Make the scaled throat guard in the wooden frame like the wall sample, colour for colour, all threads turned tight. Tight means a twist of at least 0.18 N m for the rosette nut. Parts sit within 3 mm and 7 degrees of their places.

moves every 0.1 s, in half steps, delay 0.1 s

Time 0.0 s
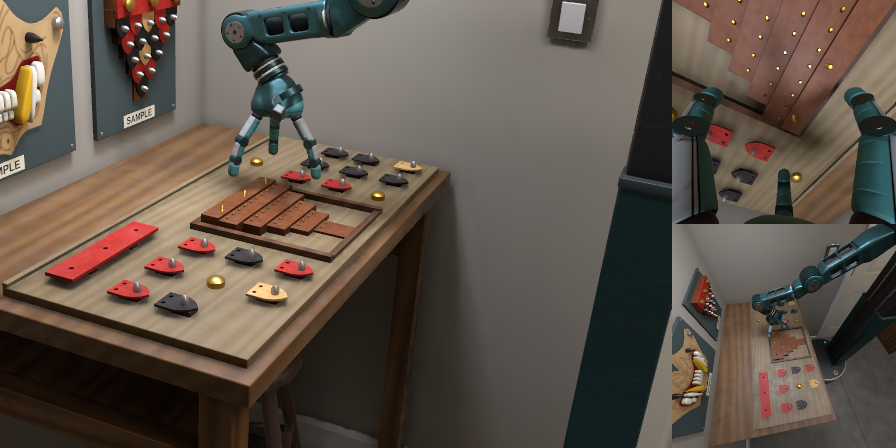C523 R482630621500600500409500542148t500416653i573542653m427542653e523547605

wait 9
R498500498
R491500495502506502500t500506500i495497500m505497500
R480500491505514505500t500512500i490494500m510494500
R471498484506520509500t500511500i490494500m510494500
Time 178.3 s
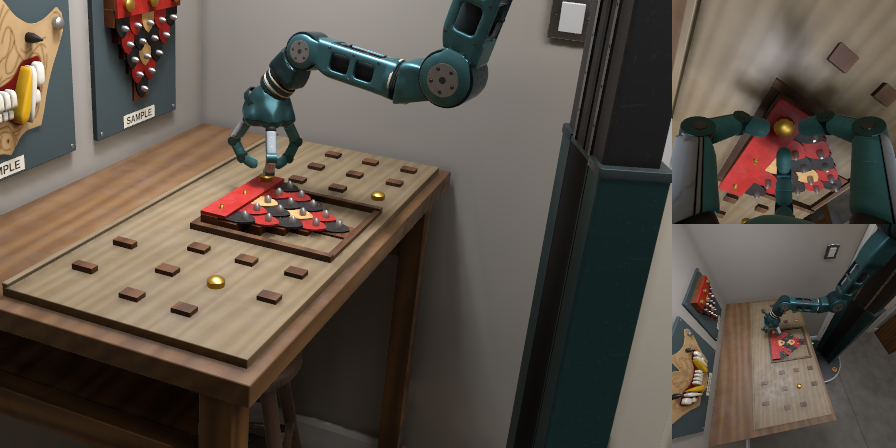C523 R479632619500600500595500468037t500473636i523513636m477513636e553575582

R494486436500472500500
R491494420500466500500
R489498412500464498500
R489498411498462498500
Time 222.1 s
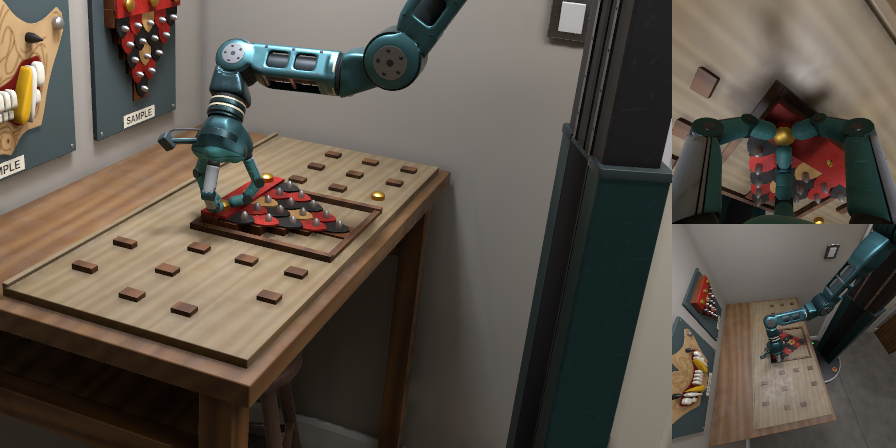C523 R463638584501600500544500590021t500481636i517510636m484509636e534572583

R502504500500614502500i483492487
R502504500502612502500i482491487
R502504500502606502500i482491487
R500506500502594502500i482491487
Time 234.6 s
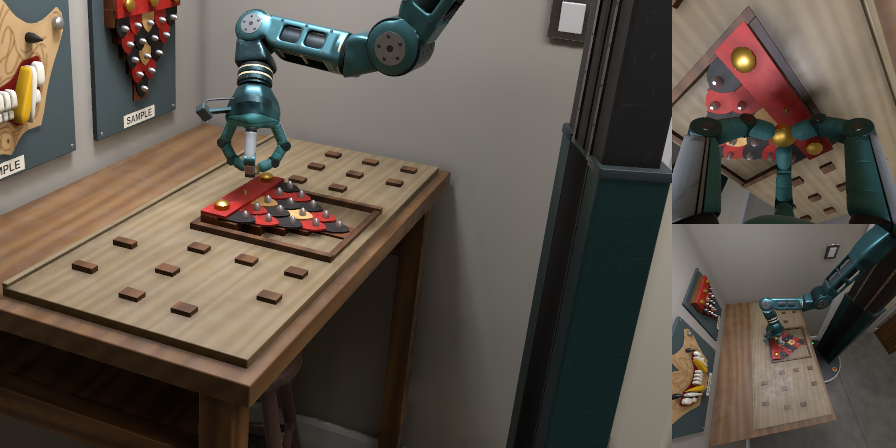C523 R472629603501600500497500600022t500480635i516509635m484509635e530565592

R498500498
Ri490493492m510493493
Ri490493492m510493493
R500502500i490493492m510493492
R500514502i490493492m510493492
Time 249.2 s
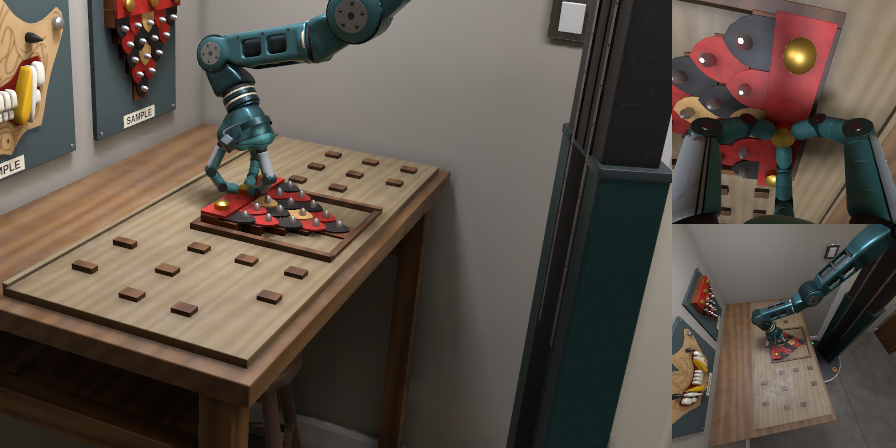C523 R471638603501600500444500583021t500480636i516509636m484509636e519558594

R502500498500612502500
R502500498498612502500
R502500498500612502500
R502500498501612504500
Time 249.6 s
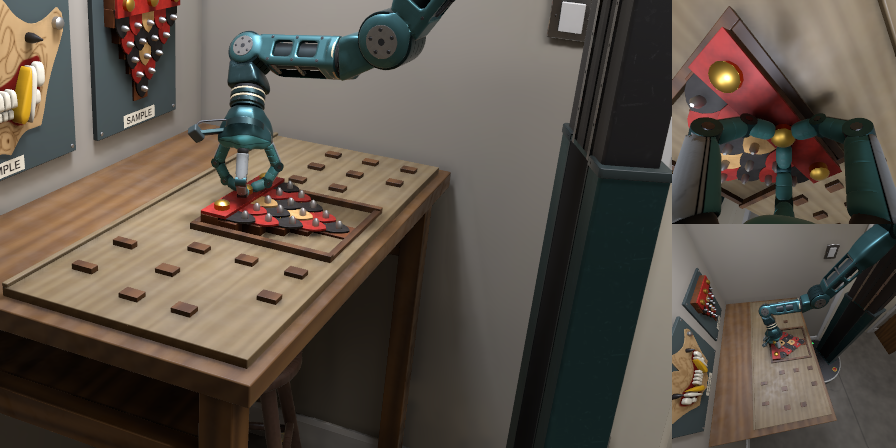C523 R471639603502600500523500597021t500480636i516509636m484509636e534567590

R502500498501612504500
R502500498500612502500
R500500498502612502500t500508496i490495494m511494493
R500500498503606504500t500503498i496498498m505498497
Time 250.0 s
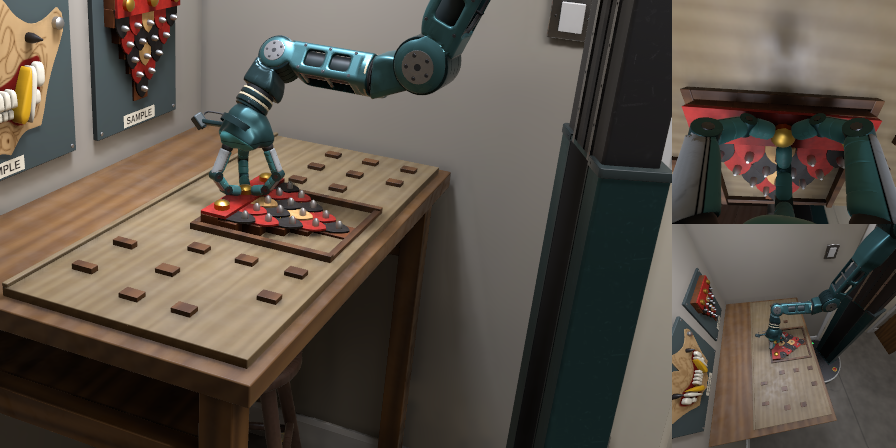C523 R471639602502600499588499548021t500480636i516509636m484509636e547573583

R500500498503598504500t500499500i500500501m500500501
R498498498501576504500t500499500i501501500m499501500
R498498498501540504500t500499500i502501500m498501500
Rt500498500i502501499m498501499
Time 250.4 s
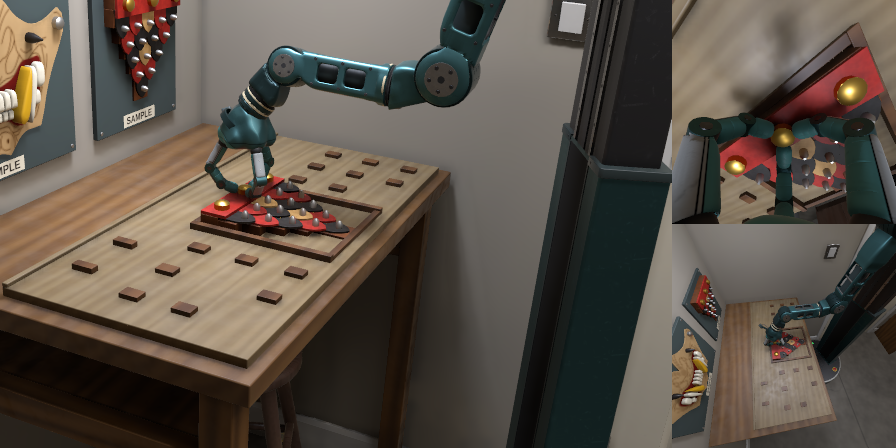C523 R471638602500600499599499487024t500478636i518510637m483510637e551574579

Rt500497499i502501499m497502499
Rt500497500m498501500
R500500502502482500500t500499500
R500500502502446500500i501501500m498501500
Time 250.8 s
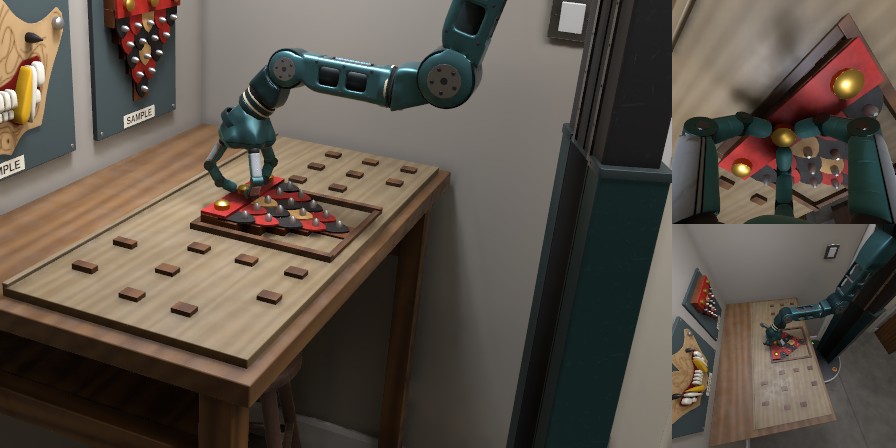C523 R471638602500600499599500487030t500475636i520511636m481511636e551574579

R500500500500418500500
R498500500500402500500
R498500502500392500500t500500501
R498498502500388500500i501500501
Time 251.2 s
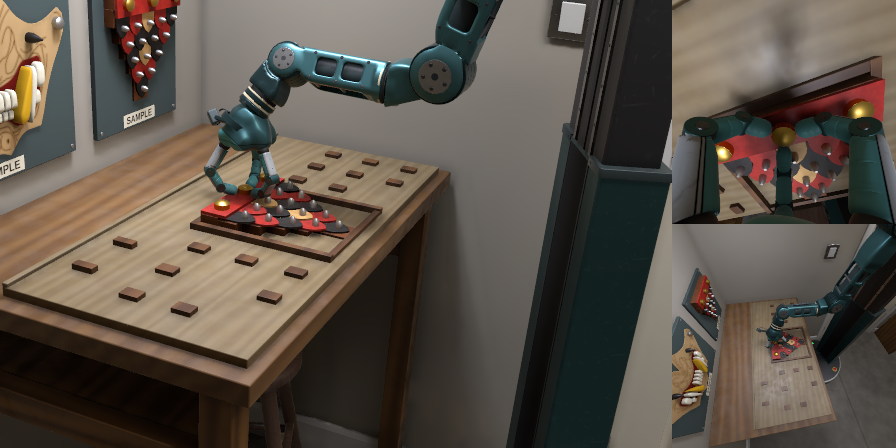C523 R472639602501600500588499548032t500475636i520512636m479512636e545572584

R498498502498388500500
R498500500498388500500
R498500500500390500500
R498500500500390500500
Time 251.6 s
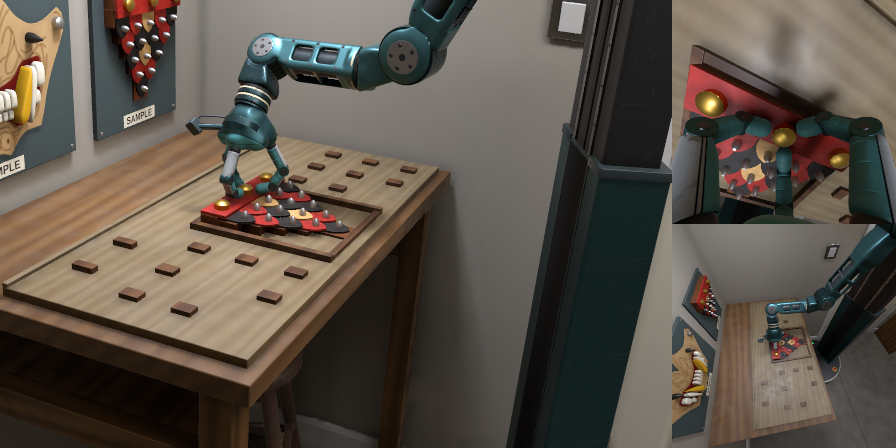C523 R471639602500600500523500597032t500475637i521512637m479512636e532566591

R500500500500390498500
R500498500500388498500
R500498498500388500500
R500500498500390500500
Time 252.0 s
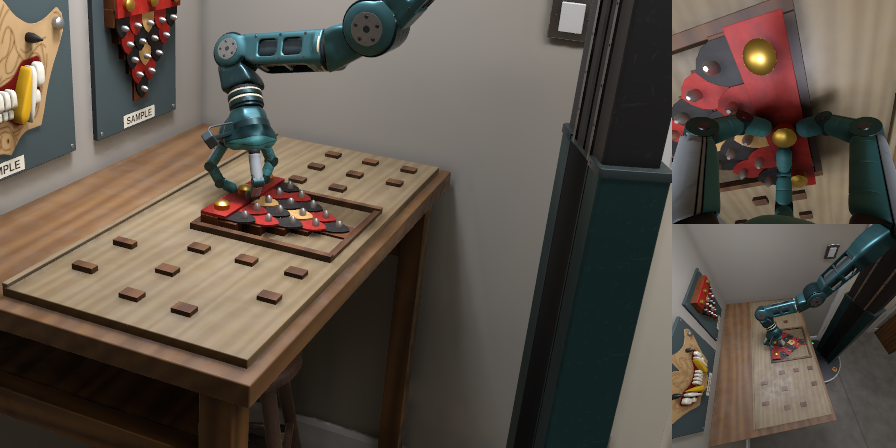C523 R471638603500600500443500582032t500475637i521512637m479512636e517556593

R500500498500390500500
R498498498500390500500
R500500500500390500500
R500500500502390500500
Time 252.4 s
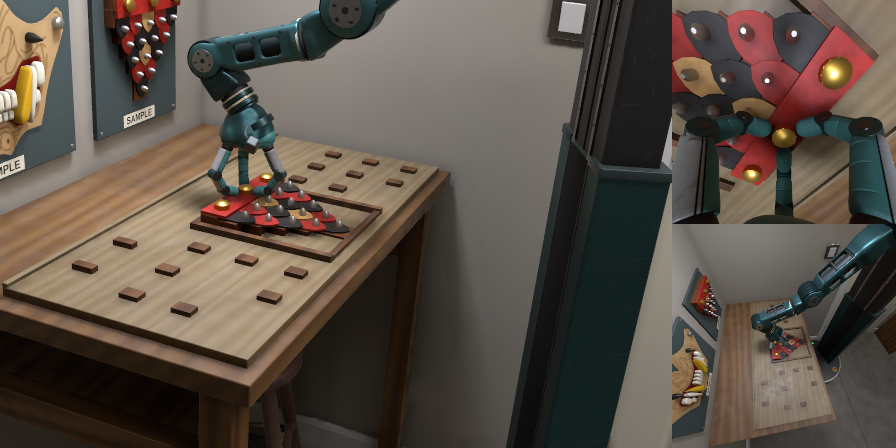C523 R471638602500600500401500514032t500475637i521512637m479512636e512553588

R500500498502390500500
R500500498500388500500
R502500500500388500500
R502500500502390500500
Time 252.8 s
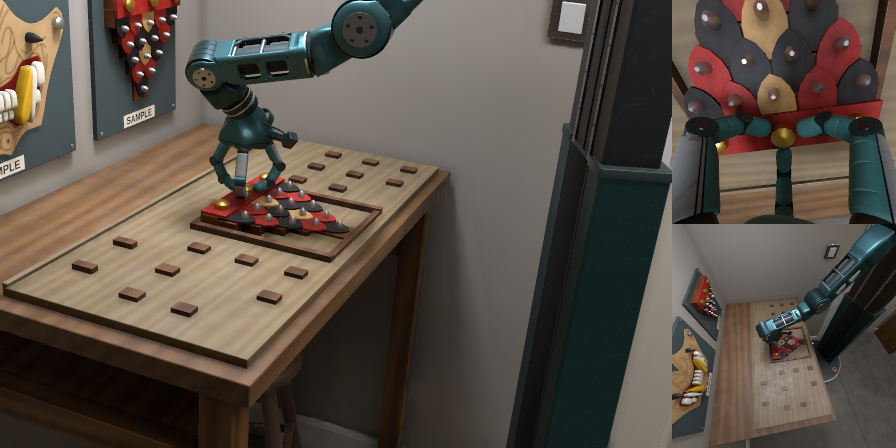C523 R471639602500600499423499436032t500475637i521512637m479512636e521562580

R502500500502390500500
R502500500500390500500
R502500500500390500500
R502500500500390502500
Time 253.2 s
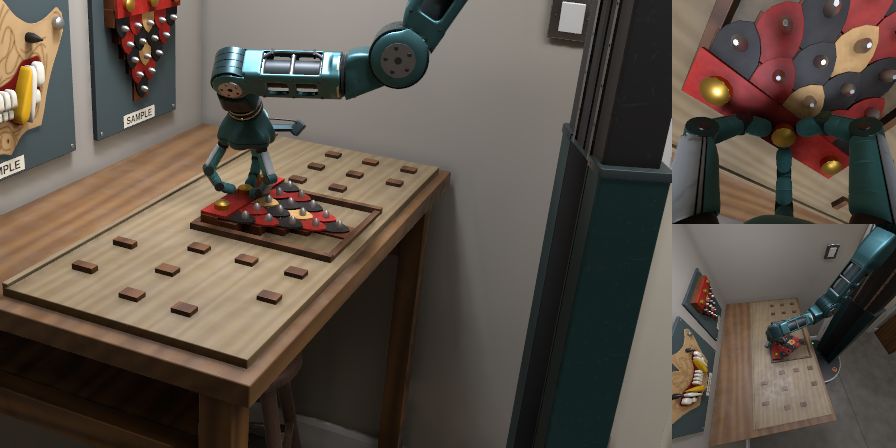C523 R471638602500600500495500400032t500475637i521512637m479512636e536570577

R502500500500390502500t500503500i497498500m502499501
R502500500500394500500t500505500i495497500m504498501
R500500500500400500500t500505500m504498500
R498500502500432502500t500499500i495497500m505497500
